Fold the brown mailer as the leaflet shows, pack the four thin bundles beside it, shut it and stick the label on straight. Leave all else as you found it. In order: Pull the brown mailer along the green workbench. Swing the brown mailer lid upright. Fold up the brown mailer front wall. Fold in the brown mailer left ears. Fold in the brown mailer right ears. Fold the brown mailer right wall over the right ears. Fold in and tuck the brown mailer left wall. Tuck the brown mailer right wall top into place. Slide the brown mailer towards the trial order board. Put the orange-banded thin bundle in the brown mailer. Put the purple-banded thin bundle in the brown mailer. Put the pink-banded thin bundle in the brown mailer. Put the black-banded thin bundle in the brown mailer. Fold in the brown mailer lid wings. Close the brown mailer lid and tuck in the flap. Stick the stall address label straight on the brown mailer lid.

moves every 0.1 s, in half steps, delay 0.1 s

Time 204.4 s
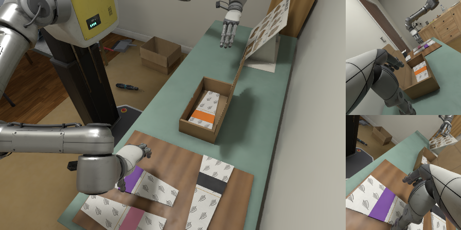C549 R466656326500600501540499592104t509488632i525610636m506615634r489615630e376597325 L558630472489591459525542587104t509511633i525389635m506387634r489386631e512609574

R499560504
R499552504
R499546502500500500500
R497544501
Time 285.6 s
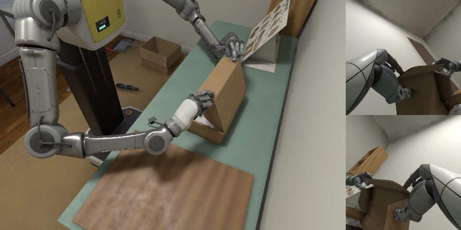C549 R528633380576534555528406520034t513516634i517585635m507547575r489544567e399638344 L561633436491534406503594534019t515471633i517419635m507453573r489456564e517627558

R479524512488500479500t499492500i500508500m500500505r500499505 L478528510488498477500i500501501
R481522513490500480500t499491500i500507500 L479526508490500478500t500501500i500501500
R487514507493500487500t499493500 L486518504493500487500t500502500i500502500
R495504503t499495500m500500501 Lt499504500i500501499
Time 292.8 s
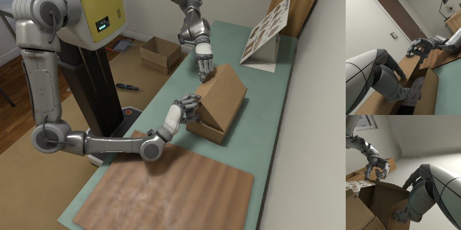C549 R521644384585521548501408539039t512512634i516587635m507547579r489544570e395647353 L530642423509584446499554584015t515472634i516428636m507453581r489457571e522620558

R498474441480486504500t498489500i500511500r500500502
R510476442475484505500i500508500
R521476448473482504500
R528476452472480504500t500498500i500502500 Li500499500
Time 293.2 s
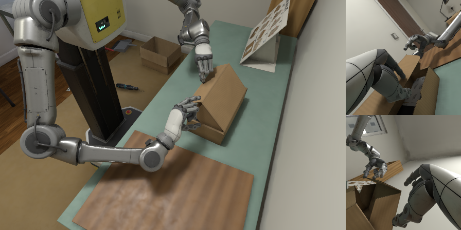C549 R521639372580530552499414552059t510500634i516602635m507547580r489544571e399635341 L530643423510583445499556583015t515472634i516427636m507453581r489457571e521621558

R534482460471478505500t499496500i500504500
R538486472470480507500
R551496497468480507500
R566508525469480505500
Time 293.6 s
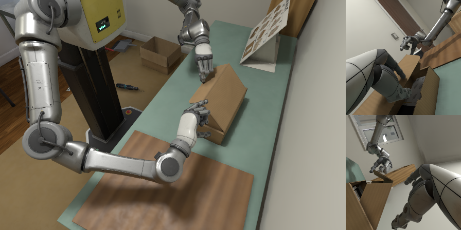C549 R528636363570544556492427568066t510495634i516607635m507547580r489544572e414620331 L530643423510583445499556583015t515472634i516427636m507453581r489457571e521621558

R577518543469480505500
R580522553470480507500 Li500500499
R578522558473482506500
R572524563477486505500t500499500i500501500
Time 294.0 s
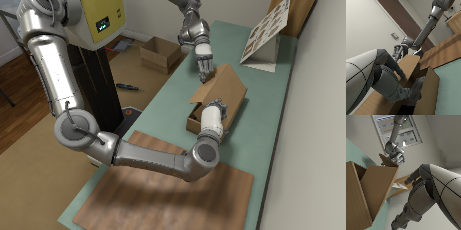C549 R544641371559559555483443580066t509495634i516607635m507547580r489544572e439612335 L530643423510583445499556583015t515472634i516427635m507453581r489457571e521621558

R559528567487492507500
R544534573499496508500
R532538579512502508500 Li500501501
R520540578520508509500
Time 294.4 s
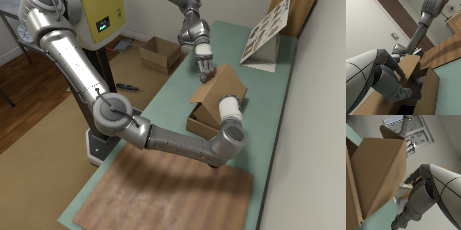C549 R557648385551567554479449583068t509494634i516609635m507547580r489544572e458610347 L530643423510583445499556583016t515472634i516426635m507453581r489457571e521621558

R508526549515508505500 Li500502501
R499506516
hold
R496498499500500500500 Li500502499
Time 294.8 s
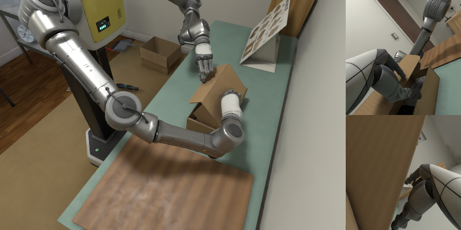C549 R560653396551563559484440578068t509494634i516609635m507547580r489544572e460617355 L530643423510583445499556583015t515472634i516426636m507453581r489457571e521621559

hold
hold
L498506499496504492500i499503500
R496500501t500499500i500501500 L498512499494506486500t500499500i499502500
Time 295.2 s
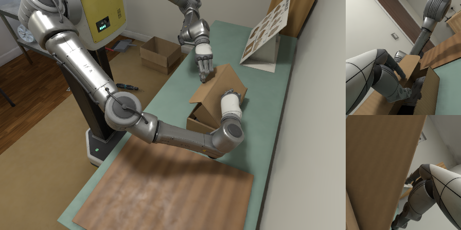C549 R560653396550563559484440578068t509494634i516609635m507547580r489544572e460617355 L530643423510583445499556583015t515472634i517427635m507453581r489457571e521621559

R493506502504500501500 L500516500493508483500i500502500
R491510503506502500500 L501516498493508483500
R492508504 L503516497493506483500
L505516497491506482500
